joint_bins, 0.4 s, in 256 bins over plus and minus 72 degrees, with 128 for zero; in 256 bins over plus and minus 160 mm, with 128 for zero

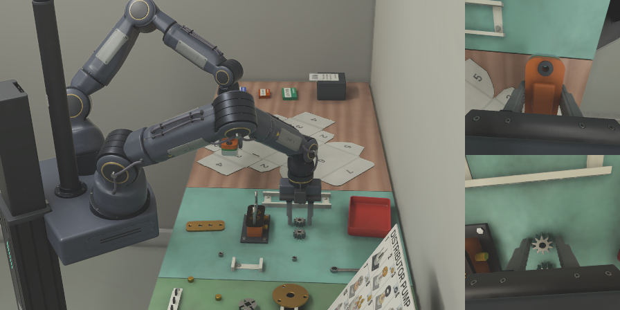R joints 39 50 32 89 -56 55 -37, 504 -345 877, 0 0 -100, 83 -56 0, 43. L joints -19 50 20 87 -37 63 -68, 462 -36 998, 0 0 -100, -82 57 0, 48. Torso joints 581. Base. Camera -436 -1711 1911, 42 79 -45, 87 -49 -3

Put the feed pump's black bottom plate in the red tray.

129 112 134 135 138 137 125 143 128 128 128 128 128 128 128 88 128 128 128 128
